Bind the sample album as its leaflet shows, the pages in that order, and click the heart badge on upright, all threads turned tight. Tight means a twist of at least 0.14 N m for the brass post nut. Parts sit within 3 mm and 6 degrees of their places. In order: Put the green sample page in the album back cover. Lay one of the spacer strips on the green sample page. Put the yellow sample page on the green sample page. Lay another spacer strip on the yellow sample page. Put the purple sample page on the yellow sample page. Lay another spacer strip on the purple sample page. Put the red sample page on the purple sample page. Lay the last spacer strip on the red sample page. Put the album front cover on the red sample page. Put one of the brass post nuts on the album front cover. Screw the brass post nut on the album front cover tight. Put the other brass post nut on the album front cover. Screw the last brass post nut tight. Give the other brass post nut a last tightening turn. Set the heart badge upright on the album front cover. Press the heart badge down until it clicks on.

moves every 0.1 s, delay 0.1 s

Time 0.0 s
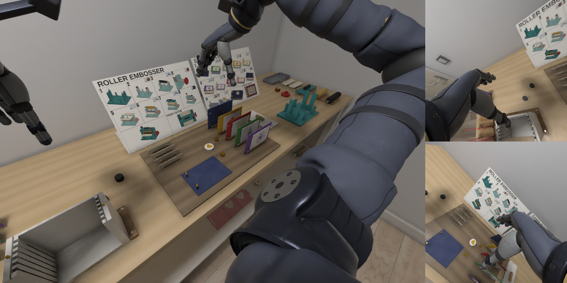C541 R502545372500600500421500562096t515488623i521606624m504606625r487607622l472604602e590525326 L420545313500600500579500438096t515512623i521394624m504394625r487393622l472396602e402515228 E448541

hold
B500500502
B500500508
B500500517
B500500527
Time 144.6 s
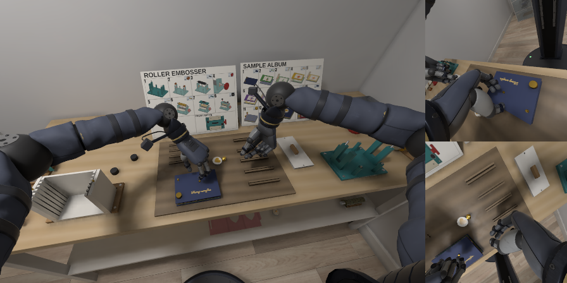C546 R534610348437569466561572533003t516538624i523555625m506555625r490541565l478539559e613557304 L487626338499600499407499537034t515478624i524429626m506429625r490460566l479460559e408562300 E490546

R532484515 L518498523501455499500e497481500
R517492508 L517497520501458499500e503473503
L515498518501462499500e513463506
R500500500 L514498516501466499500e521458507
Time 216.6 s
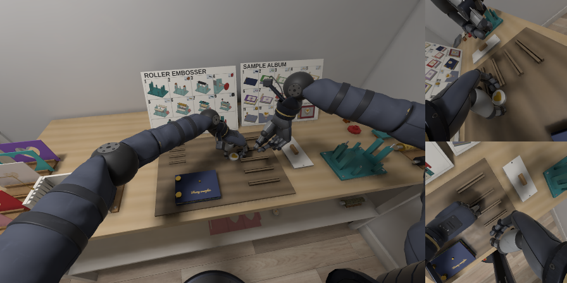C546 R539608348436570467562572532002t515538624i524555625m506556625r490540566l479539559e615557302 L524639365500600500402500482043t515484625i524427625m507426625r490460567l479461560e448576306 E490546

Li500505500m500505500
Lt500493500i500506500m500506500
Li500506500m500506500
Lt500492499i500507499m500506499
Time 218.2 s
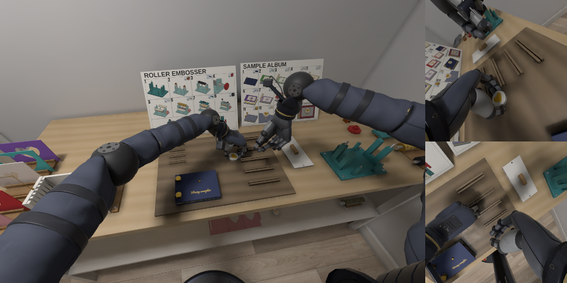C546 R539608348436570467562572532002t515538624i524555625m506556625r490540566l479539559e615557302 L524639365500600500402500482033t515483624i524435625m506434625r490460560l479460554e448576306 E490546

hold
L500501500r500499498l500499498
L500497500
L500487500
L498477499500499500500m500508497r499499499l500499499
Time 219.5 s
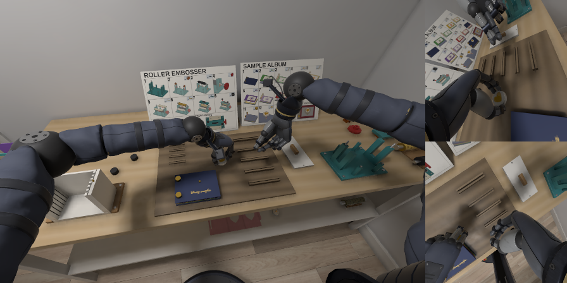C546 R539608348436570467562572532002t515538624i524555625m506556625r490540566l479539559e615557302 L506628348500600500428500431033t515482624i524435625m506434625r490457556l478458551e412570301 E490546

L462498465500461500500e474515484
L467501469499465500500e483512488
L474505476499473501500e490510492
L485508486499484501500
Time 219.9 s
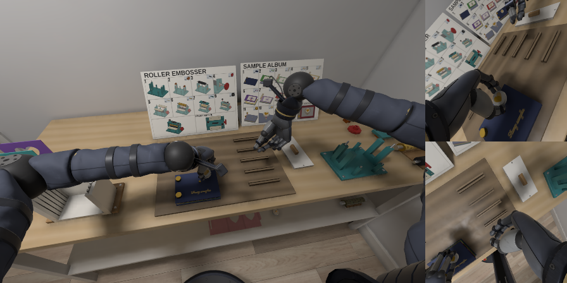C546 R539608348436570467562572532002t515538624i524555625m506556625r490540566l479539559e615557302 L492628335501600500471501404033t515482624i524435625m506434625r490457556l478458551e403576295 E490546

L494507494
hold
L500502500
hold
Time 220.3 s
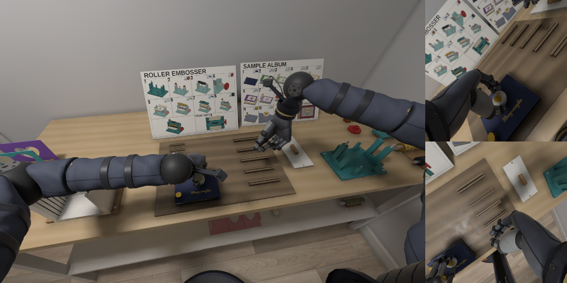C546 R539608348436570467562572532002t515538624i524555625m506556625r490540566l479539559e615557302 L489630332501600500480500402033t515482624i524435625m506434625r490457556l478458551e403577294 E490546

hold
L501502500500503500500
L501504501500507500500
L500505501500507500500
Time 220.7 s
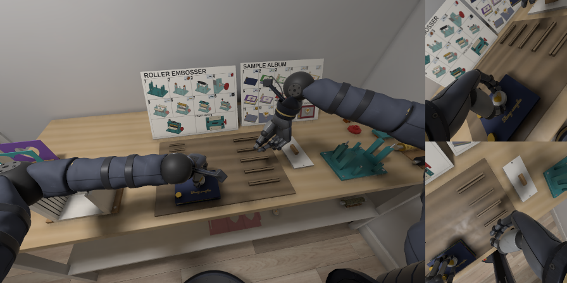C546 R539608348436570467562572532002t515538624i524555625m506556625r490540566l479539559e615557302 L489631332500600500475500403033t515482624i524435625m506434625r490457556l478458551e403577294 E490546

L500504501500504500500
L500504500500502500500
L500504500
hold
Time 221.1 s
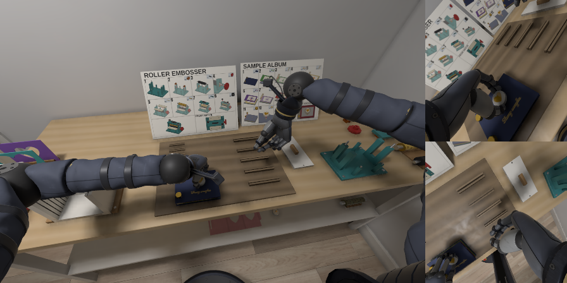C546 R539608348436570467562572532002t515538624i524555625m506556625r490540566l479539559e615557302 L489633333500600500471500404033t515482624i524435625m506434625r490457556l478458551e402578293 E490546

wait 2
Lt500492499i499503499m500504498
Lt500499500i500501500m500501500
Lt500501500i500498500m500499500
Lt500503500i500497500m500497500
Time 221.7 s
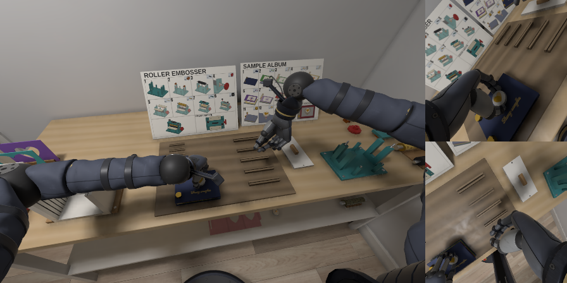C546 R539608348436570467562572532002t515538624i524555625m506556625r490540566l479539559e615557302 L489633333500600500471500404035t515484625i524434625m506433625r490457556l478458551e402578293 E490546

Lt500503500i500496500m500496500
Lt500506500i500490500m500489500r500501502l500501501
Lt500502500i500491500m500491500r500504504l501503503
Lt500498500r500501505l500501504
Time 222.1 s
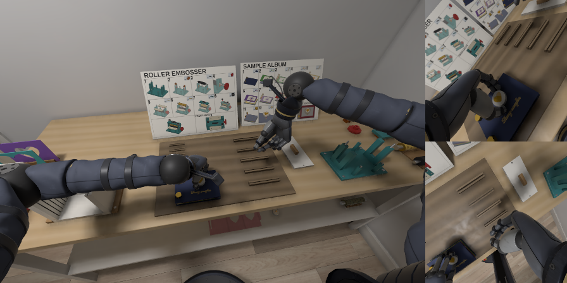C546 R539608348436570467562572532002t515538624i524555625m506556625r490540566l479539559e615557302 L489633333500600500471500404047t515488625i524426625m506425625r490458557l478459551e402578293 E490546

Lr500501503l500501503
Lt500497500i500499500r500499505l500499504
Ll501501504
Ll501501504
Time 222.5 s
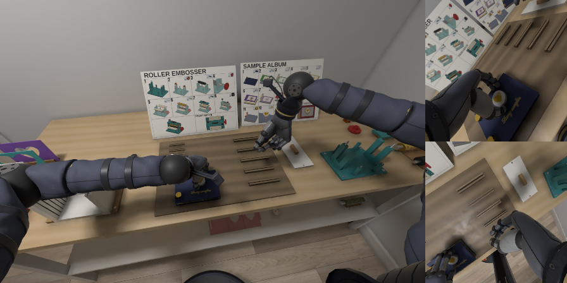C546 R539608348436570467562572532002t515538624i524555625m506556625r490540566l479539559e615557302 L489633333500600500471500404048t515485625i524422625m506422625r490459563l478460556e402578293 E490546

L500499499r500500502
L499499498
L499496497r500501501
L499492495r500501501
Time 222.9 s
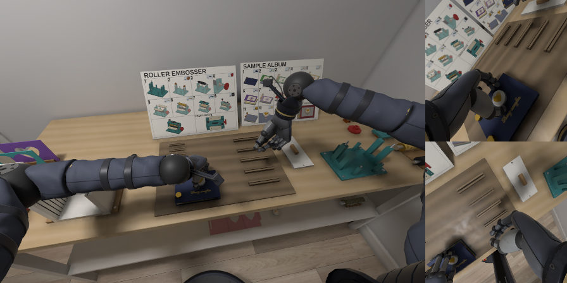C546 R539608348436570467562572532002t515538624i524555625m506556625r490540566l479539559e615557302 L489633332500600500471500404048t515485625i524422625m506422625r490459565l479461560e402578293 E490546

L497491491t500497500i500501500m500501500
L495495485t500490499i499504500m500504499r500500499l500500499
L495501483500499500500t500496500i500502500m500502500r500500499l500499500
L496508487t501490498i500505499m500505499r500500498l500499498
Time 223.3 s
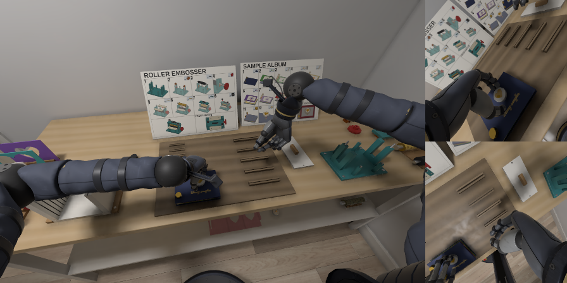C546 R539608348436570467562572532002t515538624i524555625m506556625r490540566l479539559e615557302 L487630327500600500471500404040t515479624i523424625m506424625r490460565l479461559e399577292 E490546

L498510494t500504500i500499500m500500501r500500501l500500501
L499511497e499502499
L499511498m500498501
L499511498
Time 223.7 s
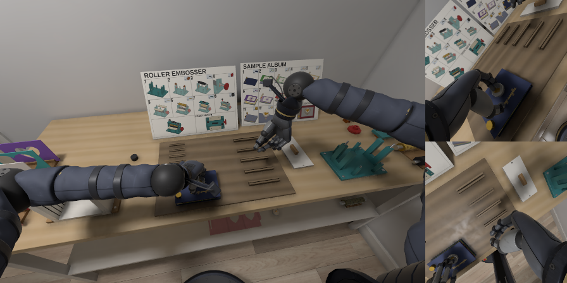C546 R539608348436570467562572532002t515538624i524555625m506556625r490540566l479539559e615557302 L487631326501600502472502404041t515481624i524424625m506425624r490460566l478461560e399578292 E490546

Li500500501
hold
hold
R502497501t500492500i500508500m500508500 L499501498m501498502
R504494502 L498491497
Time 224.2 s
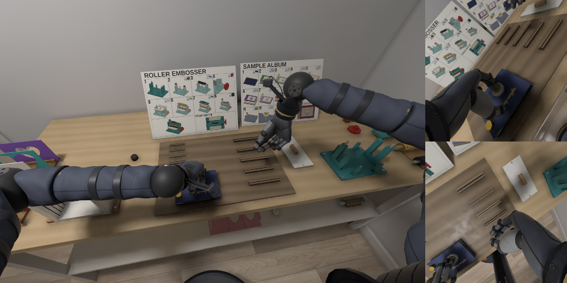C545 R539607348436570467562572532003t515538624i524555625m506556625r490540566l479539559e615557302 L487631326502600502472503404043t515482624i523424625m506425625r490460566l478461560e398578292 E490546

R507490502 L495475495
R508486501 L491460492m500501499
R508485500 L487455487e488470498
R507488500 L485458486
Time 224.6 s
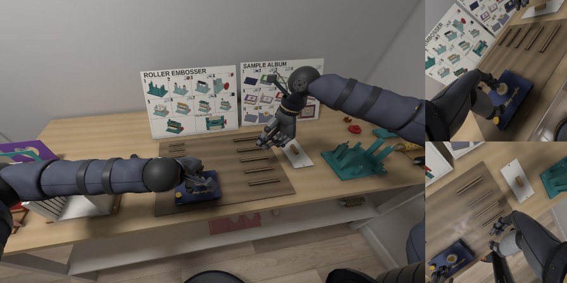C546 R542603348436570467562572532018t515531624i524563625m506563625r490540566l479539559e616555300 L484619323501600500472500404043t515482624i524424626m507424626r490460566l478461560e395569291 E490546

R505493501 L489472491
L495487496
L498496498
hold
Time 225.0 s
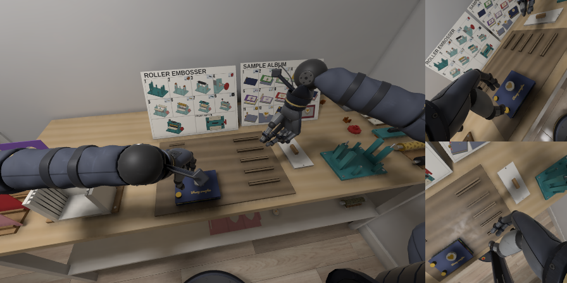C546 R544600349436570467562572532018t515530624i524563625m506563625r490540566l479539559e617555300 L480609319500600500472500404043t515482624i524424626m507424625r490460566l478461560e392565289 E490546

hold
R500499500
hold
R500500500
